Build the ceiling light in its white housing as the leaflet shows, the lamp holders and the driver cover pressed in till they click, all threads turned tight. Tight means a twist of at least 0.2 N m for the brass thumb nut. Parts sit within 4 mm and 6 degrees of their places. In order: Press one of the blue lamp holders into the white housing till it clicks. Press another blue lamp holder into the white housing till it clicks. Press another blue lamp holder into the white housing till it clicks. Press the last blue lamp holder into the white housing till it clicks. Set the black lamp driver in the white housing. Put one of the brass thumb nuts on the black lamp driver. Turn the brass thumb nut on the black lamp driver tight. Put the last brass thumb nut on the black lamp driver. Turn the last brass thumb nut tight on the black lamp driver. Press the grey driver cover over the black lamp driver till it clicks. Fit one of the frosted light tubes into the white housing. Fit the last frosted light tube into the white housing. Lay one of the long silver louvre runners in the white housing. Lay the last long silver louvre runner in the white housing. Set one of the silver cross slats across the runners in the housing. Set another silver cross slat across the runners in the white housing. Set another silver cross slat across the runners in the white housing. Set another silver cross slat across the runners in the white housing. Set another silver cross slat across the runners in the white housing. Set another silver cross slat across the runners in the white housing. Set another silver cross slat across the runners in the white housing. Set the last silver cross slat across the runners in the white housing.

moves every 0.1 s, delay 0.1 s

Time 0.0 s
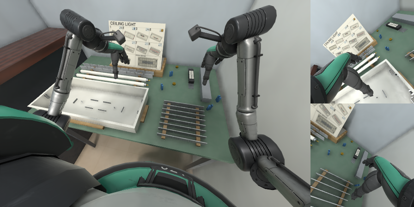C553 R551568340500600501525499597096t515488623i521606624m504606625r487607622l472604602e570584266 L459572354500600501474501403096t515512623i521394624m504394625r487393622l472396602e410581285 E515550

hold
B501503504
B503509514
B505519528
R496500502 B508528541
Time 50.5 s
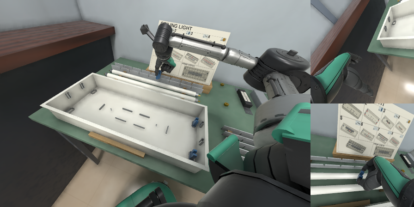C546 R505570372476596516565504576009t515531624i515565625m507545563r490543556l478542551e579529319 L389571271500600500552500415096t515512623i521394624m504394625r487393622l472396602e399580187 E468537

R447500484500492501500e464494513
R447500483500493501500e462494511
R448501483500493500500
R448501481501493500500
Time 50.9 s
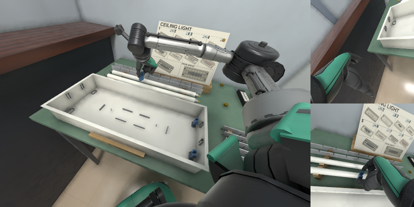C546 R483571366474596513557504582009t515531624i515565625m507545563r490543556l478542551e563528325 L389572271500600500552500415096t515512623i521394624m504394625r487393622l472396602e399581187 E468537

R448501480501493500500
R449501478501494500500
R450502477501494500500e457499500
R450502476501494501500e457497497
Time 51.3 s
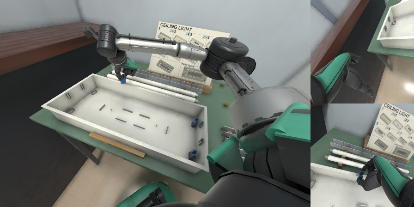C546 R461571357473596512549503587009t515531624i515565625m507545563r490543556l478542551e544528326 L389572271500600500552500415096t515512623i521394624m504394625r487393622l472396602e399581187 E468537

R451502476501494501500e457498494
R451502474501494500500e457499491
R452504473501494500500e455500488
R453504472501494500500
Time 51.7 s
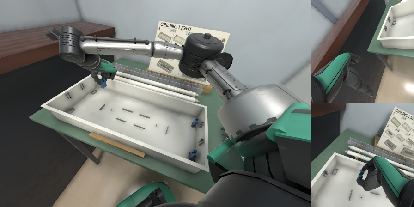C546 R440572346473596511541502591009t515531624i515565625m507545563r490543556l478542551e526527322 L389572271500600500552500415096t515512623i521394624m504394625r487393622l472396602e399581187 E468537

R453503471501495501500
R455506471501495501500
R458508472501495501500
R466513477501496501500e470504481
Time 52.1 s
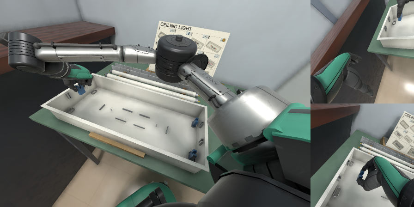C546 R421575334472595510534501594009t515531624i515565625m507545563r490543556l478542551e509530314 L389572271500600500552500415096t515512623i521394624m504394625r487393622l472396602e399580187 E468537

R476520485
R485525493501499501500
R492529497e493525495
R496526499
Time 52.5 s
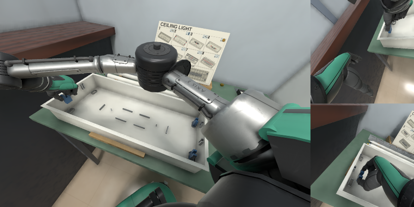C546 R412583329471595510531500595009t515531624i515565625m507545563r490543556l478542551e502535309 L389572271500600500552500415096t515512623i521394624m504394625r487393622l472396602e399580187 E468537

R498519500
R498510500
hold
hold
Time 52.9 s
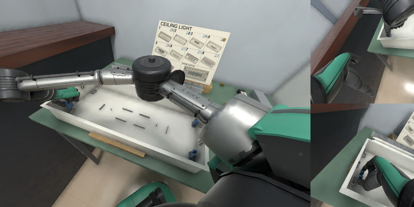C546 R411590328471595510532500595009t515531624i515565625m507545563r490543556l478542551e501539308 L389572271500600500552500415096t515512623i521394624m504394625r487393622l472396602e399580187 E468537

hold
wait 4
R501499499
hold
hold
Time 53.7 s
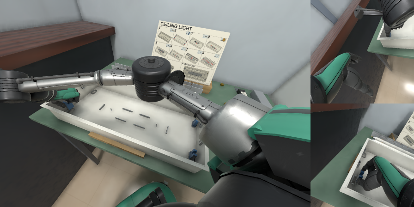C546 R411590328471595510531500595009t515531624i515565625m507545563r490543556l478542551e502539308 L389572271500600500552500415096t515512623i521394624m504394625r487393622l472396602e399580187 E468537

hold
R499501500
R497502499
R495504499500499500500
R494505499
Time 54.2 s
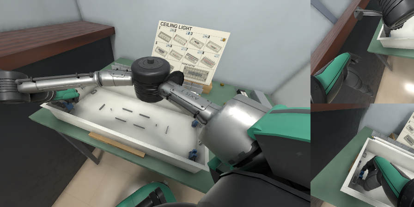C546 R410591328471595510531500595009t515531624i515565625m507545563r490543556l478542551e501539307 L389572271500600500552500415096t515512623i521394624m504394625r487393622l472396602e399580187 E468537

R495507500
R496508499
R498508500e499510497
R499507500e501512498
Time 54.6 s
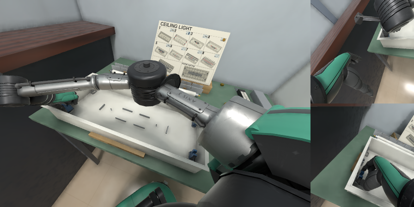C546 R408595328471595509531500595009t515531624i515565625m507545563r490543556l478542551e499542305 L389572271500600500552500415096t515512623i521394624m504394625r487393622l472396602e399580187 E468537

R500505500
R500503499
R500501500
hold
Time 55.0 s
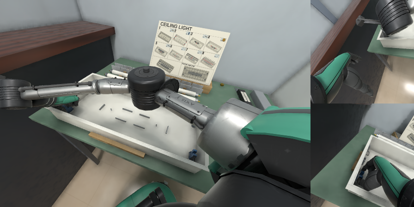C546 R408596328471595510531500595009t515531624i515565625m507545563r490543556l478542551e499544305 L389572271500600500552500415096t515512623i521394624m504394625r487393622l472396602e399580187 E468537

hold
R501501500
R500502500
R500505500
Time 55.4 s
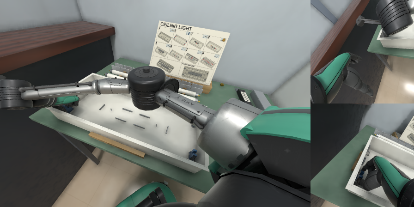C546 R408596328470595510531500595009t516531624i515565625m507545563r490543556l478542551e499544305 L389572271500600500552500415096t515512623i521394624m504394625r487393622l472396602e399580187 E468537

R500507499
R501510499500499500500
R500512500t503538481
R500512500
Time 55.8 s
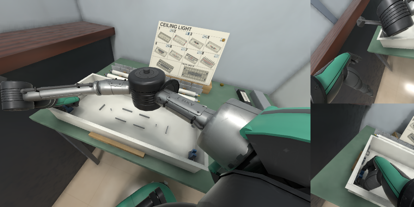C546 R407597328469595510530499595009t517531623i515565625m507545563r490543556l478542551e499545305 L389572271500600500552501415096t515512623i521394624m504394625r487393622l472396602e398581187 E468537

R500512500t504538480
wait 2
R500510500
R500508500
R500504500
R500500500
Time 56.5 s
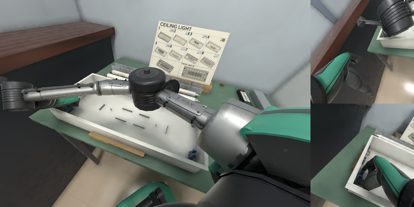C546 R407597328470595510530499596009t517531623i515565625m507545563r490543556l478542551e499545305 L389572271500600500552500415096t515512623i521394624m504394625r487393622l472396602e399581187 E468537

R500498500
R500497500
hold
hold
Rt502521493i504478492
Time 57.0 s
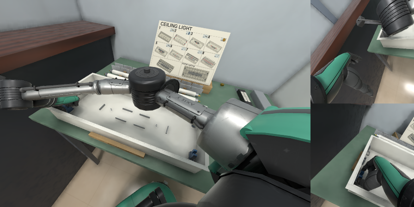C546 R408596328471595510530500595009t516531623i515565625m507545563r490543556l478542551e499545305 L389572271500600500552500415096t515512623i521394624m504394625r487393622l472396602e399580187 E468537

R501499499t501500500i500499500
Rt500499500i500501500
Rt500499500i500502500
Rt500499499
R500500500t500498500i500502500
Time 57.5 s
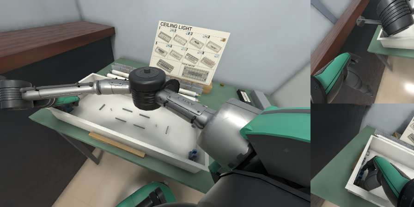C546 R408596328470595510530500595013t517528624i515568625m507545563r490543556l478542551e500545305 L389572271500600500552500415096t515512623i521394624m504394625r487393622l472396602e399580187 E468537

Rt499492500i500506500m500499504r500498504l500499503
Rt499492500i500505500m500499506
Rt498492500i500502500m499500507r500498507l501498506
Rt498494500m499500506r500500504l500499504
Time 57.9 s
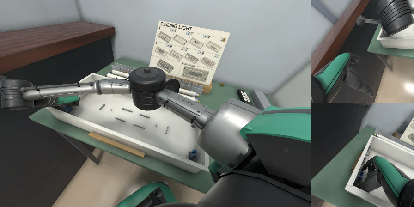C546 R408596328470595509530500595021t516522624i515573625m507544568r490541560l478540554e500545305 L389572271500600500552500415096t515512623i521394624m504394625r487393622l472396602e399580187 E468537

Rt499494500i500501500m499500505r500500504l500500503
R500497497t499493500i500502500l500500502
R502493497m500500502r500500502
R504486496
